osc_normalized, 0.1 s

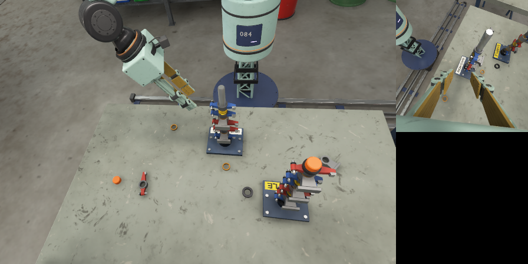R 679 -201 276, -9 44 -89, 97 24 2, 58. Camera 1156 -19 837, -51 -19 -84, -14 98 -14

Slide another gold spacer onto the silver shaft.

[-0.037, -0.068, -0.121, -0.003, 0.007, 0.148, 0.35]
